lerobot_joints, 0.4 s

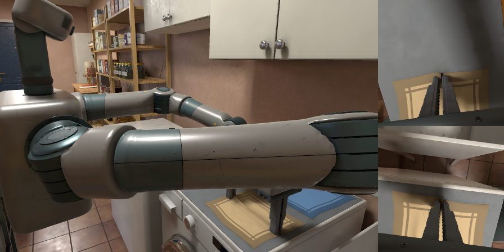R joints 105 51 -120 106 -86 70 -32, 584 -327 15, 0 0 -100, -99 11 0, 7. L joints 92 0 -102 78 -86 79 161, 607 -114 15, 0 0 -100, 99 -11 0, 7. Torso joints 662. Base. Camera 16 -686 505, 55 79 -27, 82 -57 0
{"right_j1.pos": 105.2, "right_j2.pos": 51.0, "right_j3.pos": -120.0, "right_j4.pos": 105.8, "right_j5.pos": -85.6, "right_j6.pos": 69.9, "right_j7.pos": -32.3, "right_grip.pos": 5, "left_j1.pos": 92.3, "left_j2.pos": -0.4, "left_j3.pos": -101.8, "left_j4.pos": 77.7, "left_j5.pos": -85.5, "left_j6.pos": 78.7, "left_j7.pos": 161.5, "left_grip.pos": 6, "t1.pos": 662.1, "forward.pos": 0.0, "left.pos": 0.0, "turn_left.pos": 0.0}

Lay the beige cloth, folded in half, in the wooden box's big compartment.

{"right_j1.pos": 105.1, "right_j2.pos": 50.7, "right_j3.pos": -120.1, "right_j4.pos": 105.7, "right_j5.pos": -85.9, "right_j6.pos": 70.0, "right_j7.pos": -32.0, "right_grip.pos": 3, "left_j1.pos": 92.1, "left_j2.pos": -0.5, "left_j3.pos": -101.9, "left_j4.pos": 77.6, "left_j5.pos": -85.7, "left_j6.pos": 78.5, "left_j7.pos": 161.4, "left_grip.pos": 3, "t1.pos": 661.7, "forward.pos": 0.0, "left.pos": 0.0, "turn_left.pos": 0.0}
